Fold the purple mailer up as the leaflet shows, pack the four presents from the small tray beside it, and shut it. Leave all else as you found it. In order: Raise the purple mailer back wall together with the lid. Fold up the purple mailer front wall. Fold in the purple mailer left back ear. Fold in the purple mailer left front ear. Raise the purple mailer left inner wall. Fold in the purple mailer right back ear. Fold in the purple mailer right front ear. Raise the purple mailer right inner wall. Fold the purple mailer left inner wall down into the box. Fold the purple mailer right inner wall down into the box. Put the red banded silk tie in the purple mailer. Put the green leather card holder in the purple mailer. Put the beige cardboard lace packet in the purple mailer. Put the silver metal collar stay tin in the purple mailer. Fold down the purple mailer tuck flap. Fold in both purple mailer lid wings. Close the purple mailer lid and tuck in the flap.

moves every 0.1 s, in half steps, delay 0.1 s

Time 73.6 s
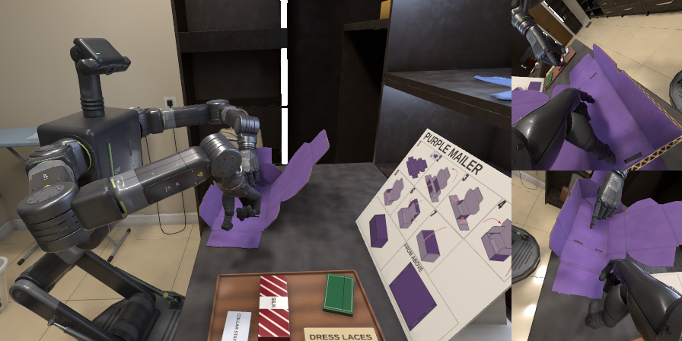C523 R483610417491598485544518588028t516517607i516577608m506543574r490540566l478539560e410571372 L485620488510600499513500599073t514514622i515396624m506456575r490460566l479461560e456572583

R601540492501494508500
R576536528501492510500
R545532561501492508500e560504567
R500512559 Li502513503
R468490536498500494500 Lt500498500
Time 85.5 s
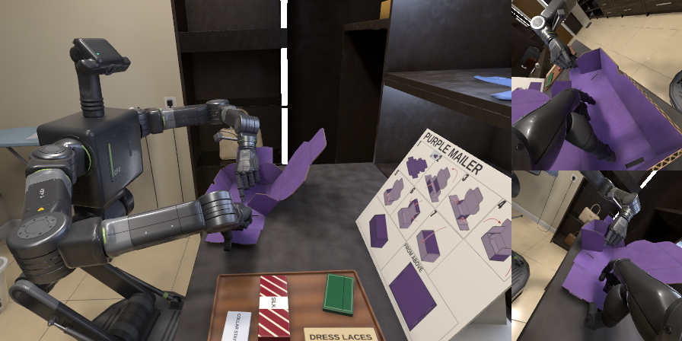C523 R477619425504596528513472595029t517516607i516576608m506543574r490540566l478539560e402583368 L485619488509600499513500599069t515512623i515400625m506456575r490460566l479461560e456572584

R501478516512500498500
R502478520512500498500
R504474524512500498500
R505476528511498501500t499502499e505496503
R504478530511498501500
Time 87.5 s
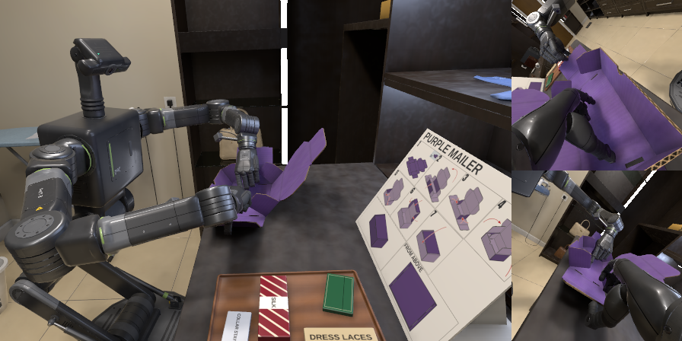C523 R478609428506591541512459590028t516517607i516576608m506543574r490540566l478539560e402582367 L485619488509600499513500599070t515513623i515399625m506456575r490460566l479461560e456572583

R498536473474500504500
R498540482472500503500
R500540487474500504500
R500526494482500502500
R499510498
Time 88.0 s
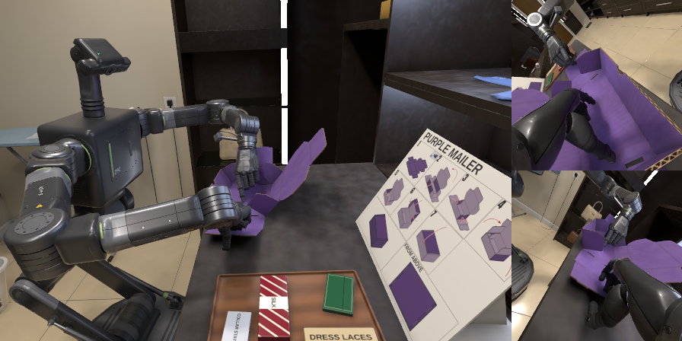C523 R477619421503598520513479597028t516517607i516576608m506543574r490540566l478539560e402581367 L485619488509600499513500599070t515513623i515399625m506456575r490460566l479461560e456572583

hold
hold
hold
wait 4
R502504518
R505508536498502501500
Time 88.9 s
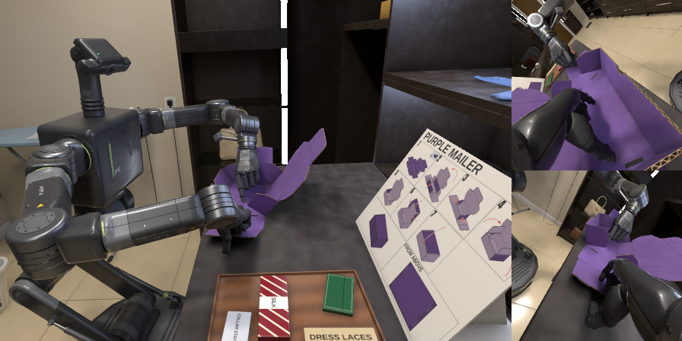C523 R477620421503598517513483598028t516517607i516576608m506543574r490540566l478539560e402581367 L485619488509600499513500599070t515513623i515399625m506456575r490460566l479461560e456572583

R506508544
R507500540503500501500
R505490528508500499500
R505478522512500498500
R503474522512500498500e500494500
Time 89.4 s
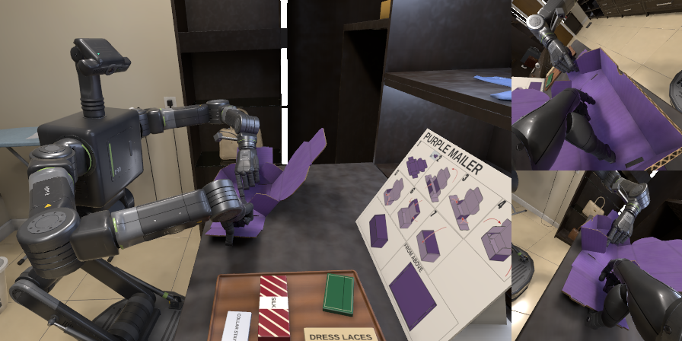C523 R478620430503598519514480597028t517517607i516576608m506543574r490540566l478539560e406582369 L485619488509600499513500599070t515513623i515399625m506456575r490460566l479461560e456572583

R504474526510500499500t499501500
R504480532
R506482536498500501500
R507476540494500500500
R507468540492500501500
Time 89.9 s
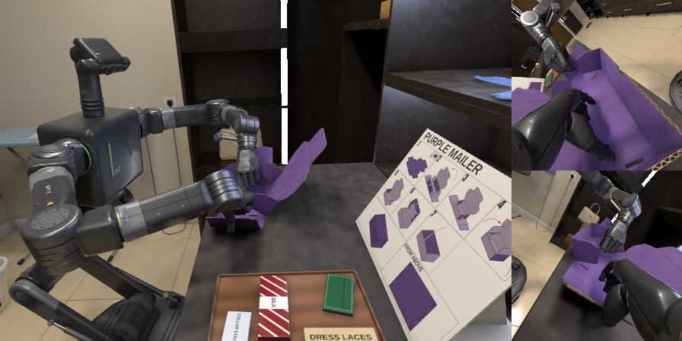C523 R479615437503597524514476596028t516517607i516576608m506543574r490540566l478539560e407581370 L485619488509600499513500599069t515513623i515400625m506456575r490460566l479461560e456572583

R506458544
R507452546
R508452550t500501499
R507456554e533474523
R509464560498500501500
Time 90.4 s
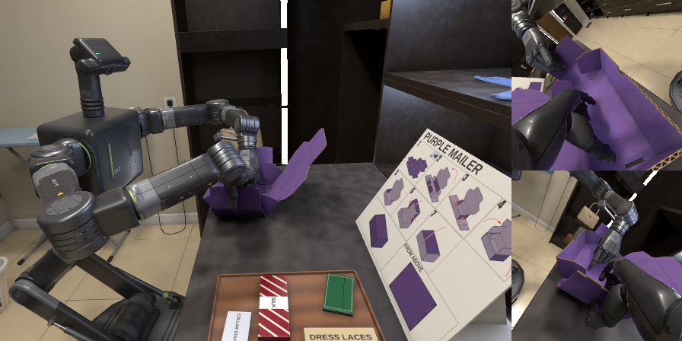C523 R480604447503598521514479597028t516517607i516576608m506543574r490540566l478539560e414576374 L485619488509600499513500599070t515513623i515400625m506456575r490460566l479461560e456572583

R509470565l501500499
R510482568494500500500
R509490560492500501500
R502490512498500501500
R494482456508500499500e473500475
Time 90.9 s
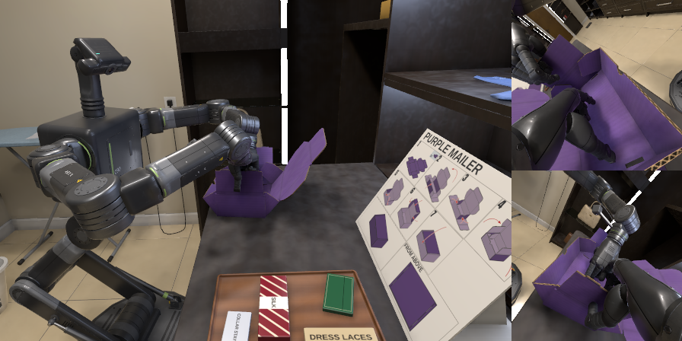C523 R482600462502599516514484598029t516516607i516576608m506543574r490540567l479539559e423571382 L485619488509600499513500599070t515513623i516399625m506456575r490460566l479461560e456572583

R490470423
R488462424t500501499
R490450436494500500500
R496446449485502501500
R510470472479512501500t500499501l500500501
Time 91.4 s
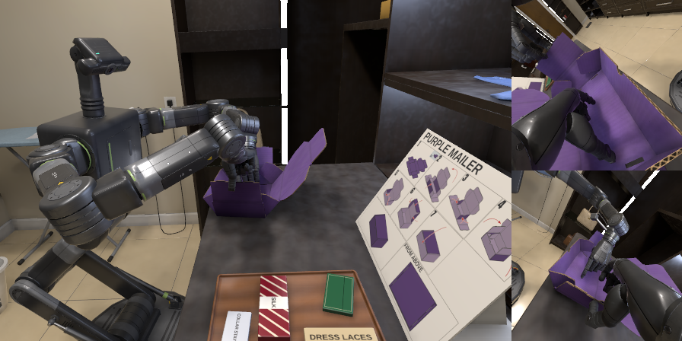C523 R480590446503598518514482597027t516518606i516576608m506543574r490540566l479539559e416570376 L485619488509600499513500599070t515513623i515399625m506456575r490460566l479461560e456572583

R522500491477524499500
R528520501476530497500e504472507
R531522505475532495500
R531522505475532495500
R533522504477532495500
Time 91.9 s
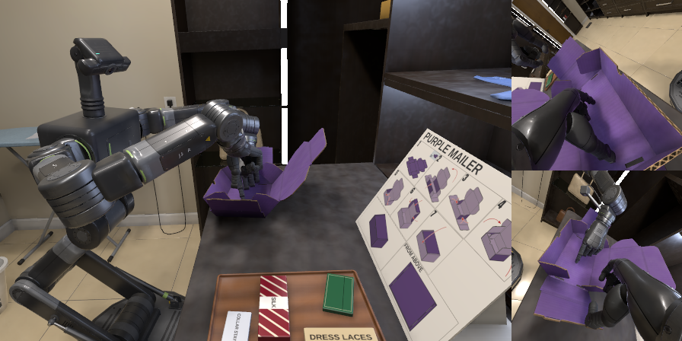C523 R486592443506600496535501594028t516517607i516576608m506543574r490540567l479539560e417562377 L485619488509600499513500599070t515513623i515399625m506456575r490460566l479461560e456572583

R530522503477532495500
R530522503477532495500
R530520503475532495500
R533520504475530495500
R533522504477530495500
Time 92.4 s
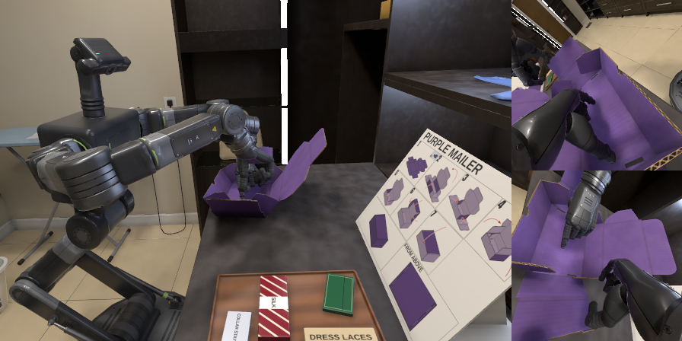C523 R494597443505597475560517578028t516517607i516576608m506543574r490540567l479539560e421557382 L485619488509600499513500599070t515513623i515399625m506456575r490460566l479461560e456572583

R528524503477530495500
R511524503484520497500e516486522
R494522502493508498500
R482518502 Li501510502
R477512501
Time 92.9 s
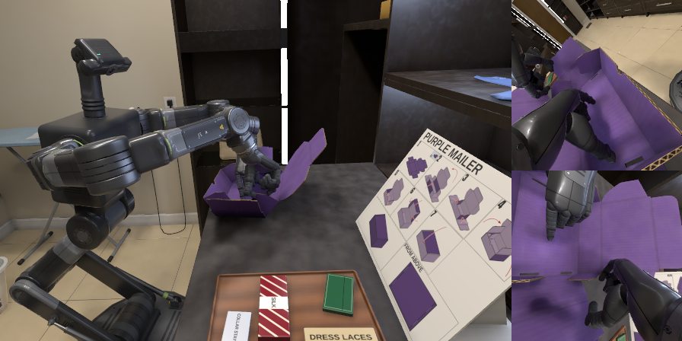C523 R497603443502592462573525564028t516517607i516576608m506543574r490540567l479539560e426554389 L485619489509600499513500599070t515513623i515399625m506456575r490460566l479461560e456572583

R473506502
R472504503i500501500
R472502505
R474502504i500501500
R474504504i500501500
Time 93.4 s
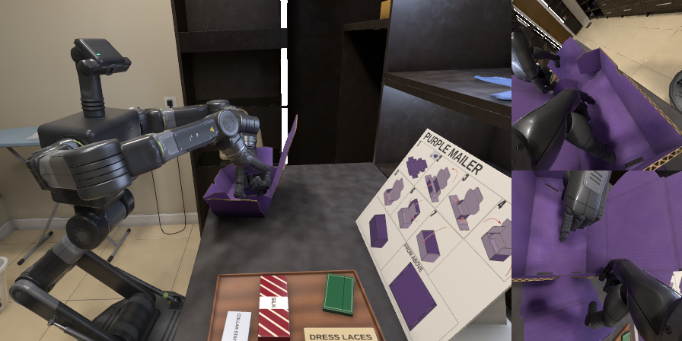C523 R490604444503592462573524564028t516517607i516576607m506543574r490540567l479539560e424555386 L485619488509600499513500599070t515513623i515399625m506456575r490460566l479461560e456572583

R472506503
R472508503
R476506504i500500501
R486490502
R494468500e491480499
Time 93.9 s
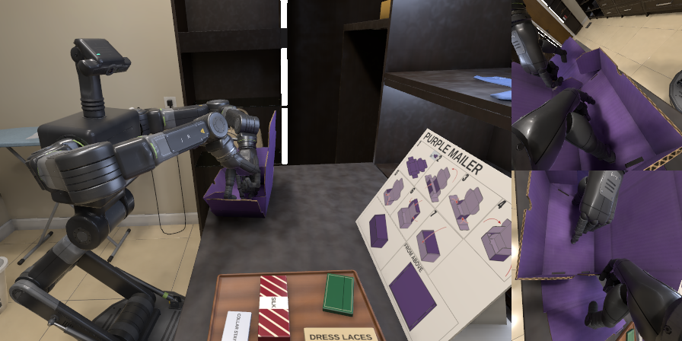C523 R484605445503592462573524564028t516517607i516577608m506543574r490540567l479539560e421555383 L485619488509600499513500599070t515513623i515399625m506456575r490460566l479461560e456572583

R489438493503500501500e484468497
R482424489508502504500 Li502510502
R481428494519504506500i500499499 Li502510502
R485448501531504511500
R492462507538506513500
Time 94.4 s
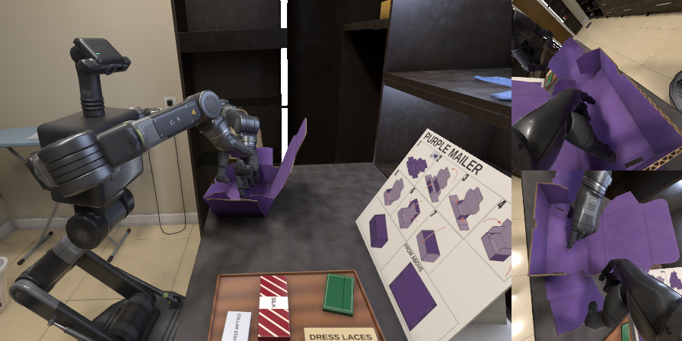C523 R480591444499595470573521565028t516517607i516577608m506543574r490540567l479539560e417550381 L485619488509600499513500599070t515513623i515399625m506456575r490460566l479461560e456572583

R494468508538506513500
R495470510538506513500
R495472510535504512500
R496482506523502507500
hold
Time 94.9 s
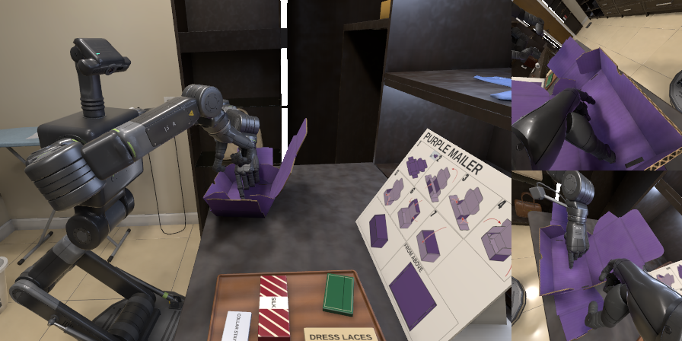C523 R478583447488599502574508567028t516517607i516576607m506543574r490540567l479539560e414554377 L485619488509600499513500599070t515513623i515399625m506456575r490460566l479461560e456572583

R501498502501500502500
hold
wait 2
Rt500497503i500505503m500501503
Rt501486511i500520507m499507518r500501509l500499503
R500500500t501470512i502536505m497538539r498516535l500503523
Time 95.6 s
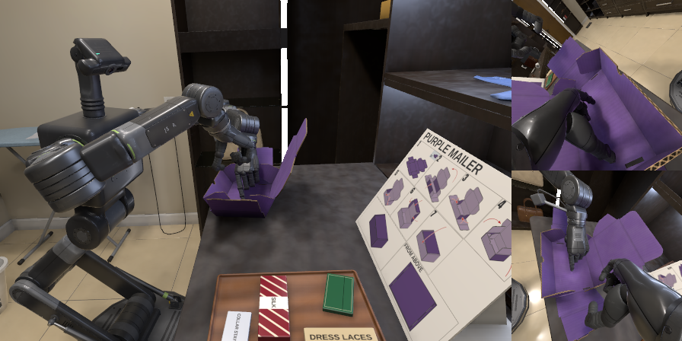C523 R478582448487599503574507567029t516517608i516577608m506544574r490540567l479539560e414554377 L485619488509600499513500599070t515513623i515399625m506456575r490460566l479461560e456572583

Rt500458502i504543498m498569535r496558547l495532544
Rt496460489i505530494m499578513r496580531l490573531
Rt497475487i503516494m501553495r500574502l490579503
Rt499489491i502507496r501540489l496555480
Rr501516492
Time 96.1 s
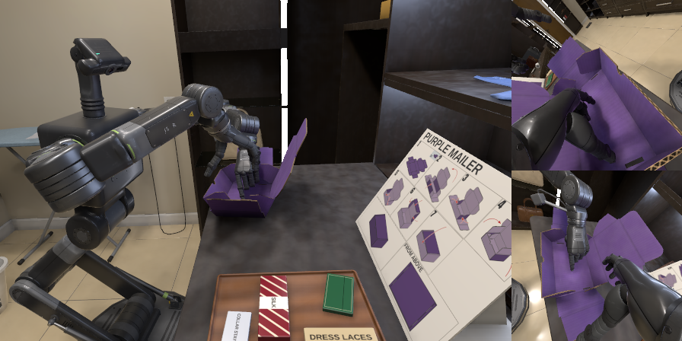C523 R478582448487599503574507567096t513471613i520626609m504624611r486615613l470603602e414555377 L485619488509600499513500599070t515513623i515399625m506456575r490460566l479461560e456572583

Rm500502499l501506493 Li503510502
Rt500499499i500501500l500503496
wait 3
Li502510503
hold
hold
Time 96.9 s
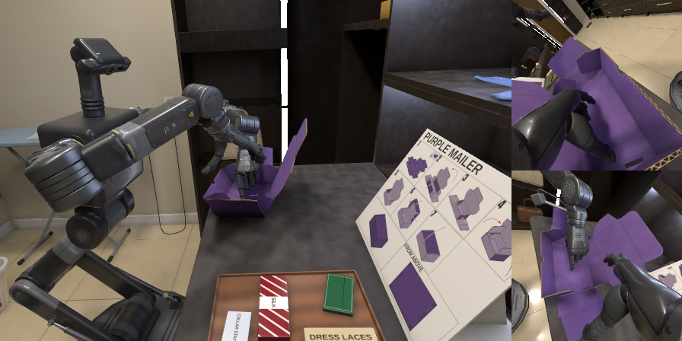C523 R478582448487599503574507567096t515463606i521630607m504630608r487631605l470623586e414555377 L485619488509600499513500599070t515513623i516399625m506456575r490460566l479461560e456572583

hold
hold
hold
hold
Li501509502
hold
hold
hold
hold
hold
hold
hold
hold
Li502508502
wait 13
R496508506500514494500
R490516509498530488500e476492485
R485520513499536485500e474488485
R487518513499536485500
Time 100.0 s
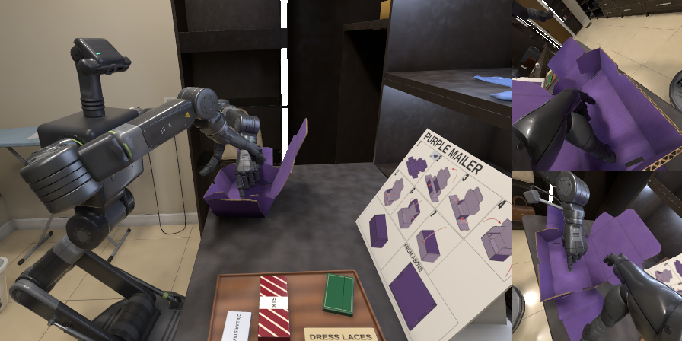C523 R477584449491600504580505559096t515463606i521630607m504630608r487631605l470623586e412554375 L485619488509600499513500599070t515513623i515399625m506456575r490460566l479461560e456572583

R488520514499536485500
R488520514499536485500 Li502507501
R488522514498536486500
R488520514498536486500
R488520514499536485500 Li502508502
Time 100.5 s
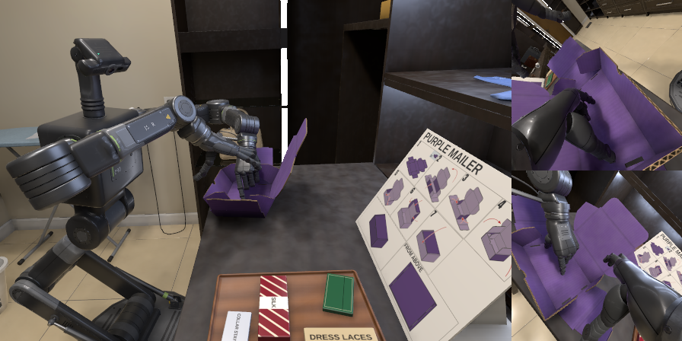C523 R474589452506600503595494531096t515463606i521630607m504630608r487631605l470623586e409552374 L485619488509600499513500599070t515513623i515399625m506456575r490460566l479461560e456572583

R488520514500536487500 Li502510503
R488522514500536487500e528484527
R489522516498536486500
R489520516498536486500
R489520516499536485500
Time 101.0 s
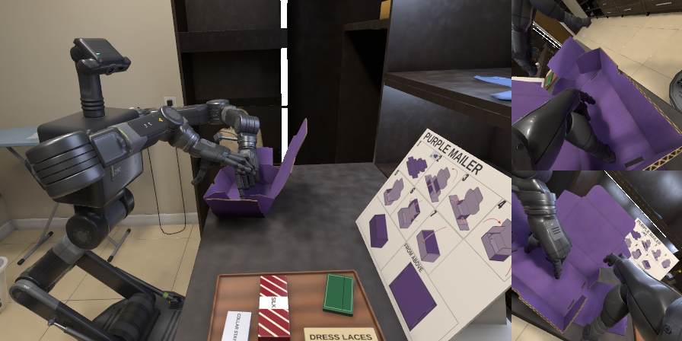C523 R471595456518598499598482500096t515463606i521630607m504630608r487631605l470623586e415549380 L485619488509600499513500599070t515513623i515399625m506456575r490460566l479461560e456572583

R488520514499536485500
R488522514500534487500
R492526513499530490500e546496557
R494532508499522492500
R497540505498512494500
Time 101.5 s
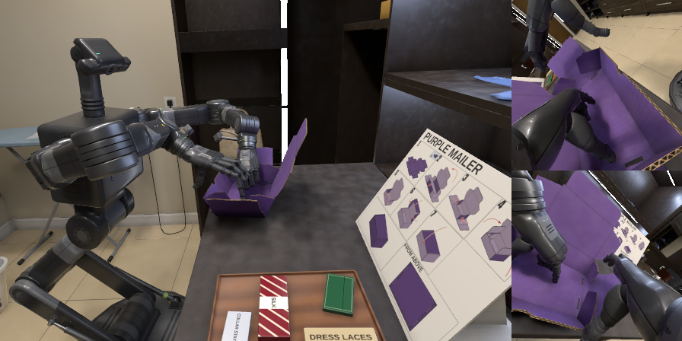C523 R469600459528595491591470472096t515463606i521630607m504630608r487631605l470623586e427547393 L485619489509600499513500599070t515513623i515399625m506456575r490460566l479461560e456572583

R498544501
R499530498
R501512497501502502500
R515498501502508506500 Li501510502
R531494505502514508500
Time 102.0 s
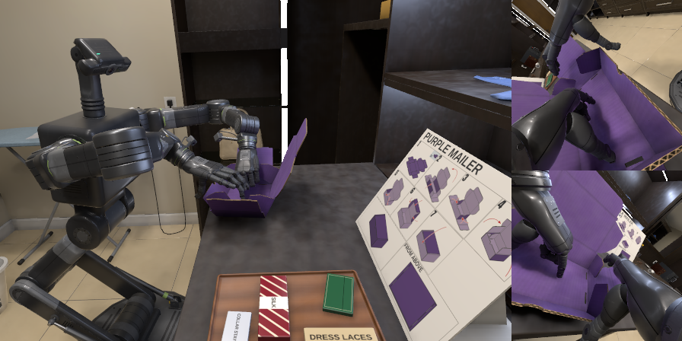C523 R468608460530595489589468467096t515463606i521630607m504630608r487631605l470623586e431551397 L485619489509600499513500599070t515513623i515399625m506456575r490460566l479461560e456572583

R540492506505516509500e513494519
R540494506506518511500
R540496506506518511500t503500500
R540502508506518511500 Li502510502
R527506504505512509500t504500500
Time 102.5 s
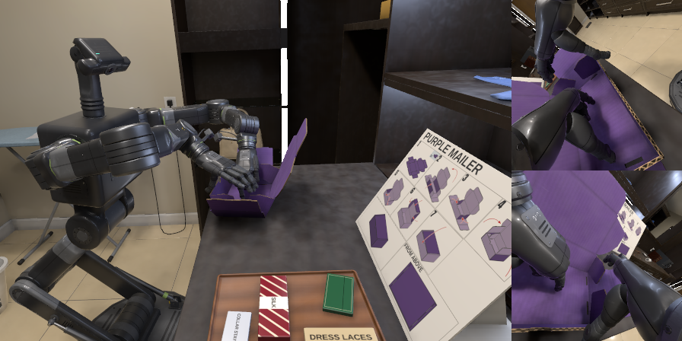C523 R476606461520597489586477453096t513463606i521630607m504630608r487631605l470623586e434551401 L484619488510600499513500599070t515513623i515399625m506456575r490460566l479461560e456572583

R513512500505506509500
R504514499504500507500
R504514499504500505500t503501501
R503512497
Li503510502
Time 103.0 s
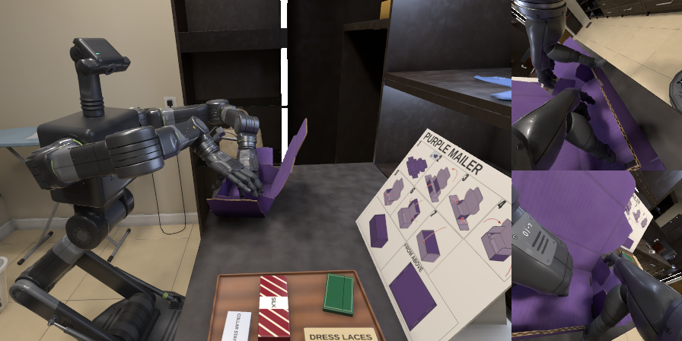C523 R479608462512599493585486449096t514463606i521630607m504631607r487631605l470623585e435553402 L484619488510600499513500599070t515513623i515399625m506456575r490460566l479461560e456572583

R504510499500500500500 Li503510503
Rm500498502
Li503510503
Rm501497502
Rt503501501
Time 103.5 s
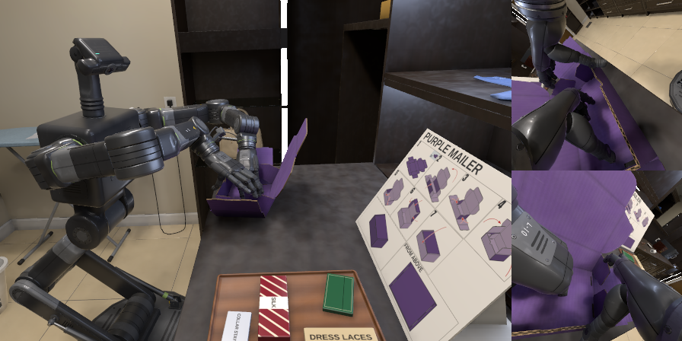C523 R479609462512599493585487449096t515463606i521630607m504631608r487631605l470623585e435553402 L484619489510600499513500599070t515513623i515399625m506456575r490460566l479461560e456572583

Rm501500500 Li504510502
hold
Rm500501500 Li504509502
hold
Li503510502
hold
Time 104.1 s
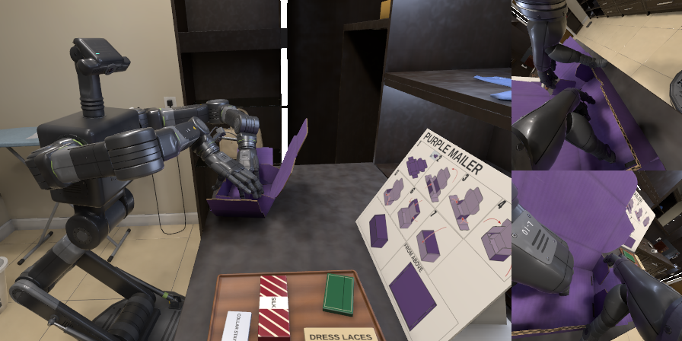C523 R479609462511599494585487449096t515464606i521630607m504631608r487631605l470624585e435554402 L485619489510600499513500599070t515513623i515399625m506456575r490460566l479461560e456572583

hold
Li503510503
Rt504501500
hold
hold
hold
hold
Rt503502502
hold
Rt503503503
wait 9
Ri500499501m500498501r500499501l500499501
R501506497t501501501i500493506m500493506r500493506l502494507
R499506498497504499500i500488510m500487510r500488510l502490510
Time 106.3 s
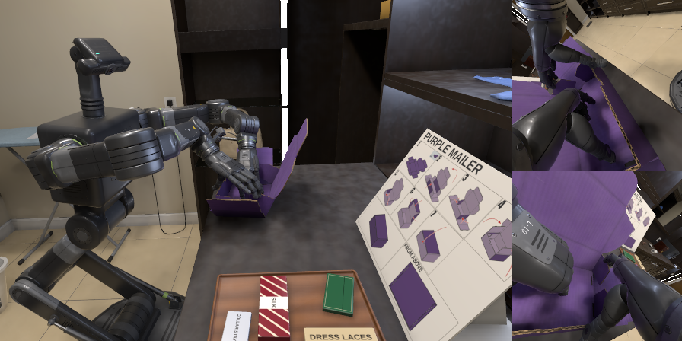C523 R479609462511599494585487449096t515463606i521630607m504630609r487630605l470622587e435554402 L485619489510600499513500599070t515513623i515399625m506456575r490460566l479461560e456572583

R497504499t500501500i500486510m500487510r500487509l501495505
R496504499t500503503i499497501m500501498r500497502l501500500
R493506498501500502500t500505504i499498499m501504495l500503497
R493504498t500507506i499495502m501502498r500502498l500501499
R494500496t500507505r500498502l500497503
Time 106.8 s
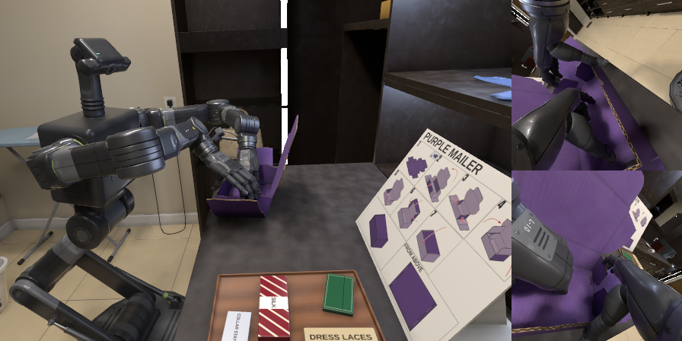C523 R478609462512599493584486448096t515466609i521626610m504624613r487621613l472617592e435553402 L485619489509600499513500599070t515513623i516398625m506456575r490460566l479461560e456572583

R492498496501500504500 Li502510502
R493500498t500503502m500499500
R493500498502500506500t500502502m500499500
R495500497r500499500
R497500497503500503500t500502501i500496502
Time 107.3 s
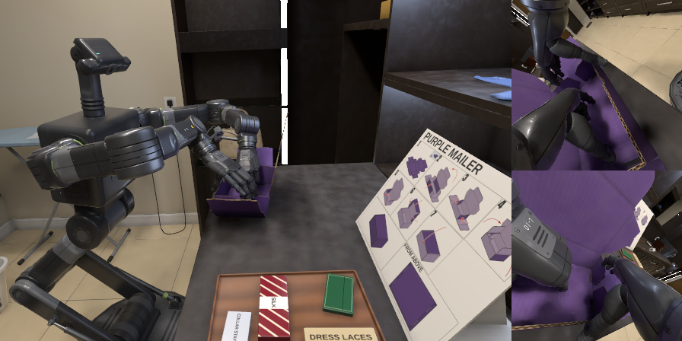C523 R477608462510599493584488448096t515473614i521623613m504622615r487618615l472615595e435553402 L485619489509600499513500599070t515513623i516398625m506456575r490460566l479461560e456572583

Rt500502501i500496502m500499501r500498501l500499501
Rt500503502i500495503m500497502
Rt500505503i500494504m500496502
Rt501506503i500493504r500498502l500498502 Li502510502
Rt501507503i500493504m501497502r500497502l500497502
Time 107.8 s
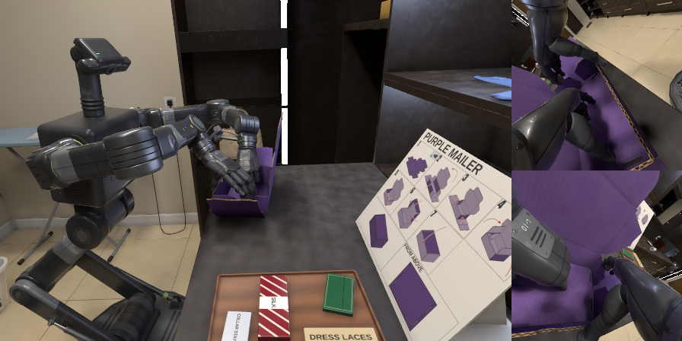C523 R476608462510599494584488448096t515476616i521620615m503619617r487616616l472614595e434553401 L485619489510600499513500599070t515513623i516398625m506456575r490460566l479461560e456572583

Rt500507503i500493504m501497502l500497502
Rt500507503i500492504m500497502r500498501
Rt500507503i500492504m500496502r500498501l500498501 Li502510503
Rt500508503i500491504m500496502r500497501l500498502
Rt500509502i501491504r500497502l500498502
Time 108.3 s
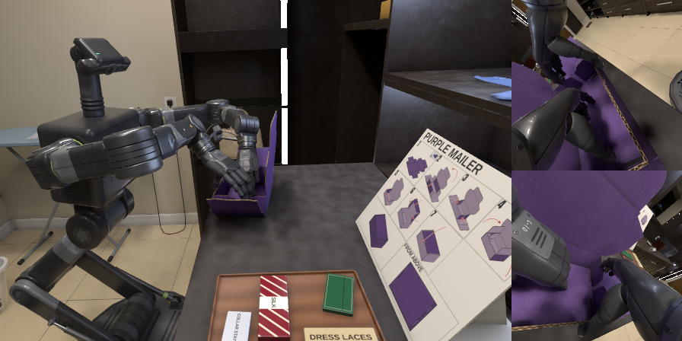C523 R476607462511599494584488448096t515485620i520615618m504614620r487613618l472609598e434553401 L485619489510600499513500599070t515513623i515398625m506456575r490460566l479461560e456572583

Rt500508502i501492504m500497502l500498502
Rt500503501i501494503r500497502l500497502
Rt500498500i501497502m500499501l500497502
Rt500496499r500497501l500497502 Li502510502
Rm500500501r500497501
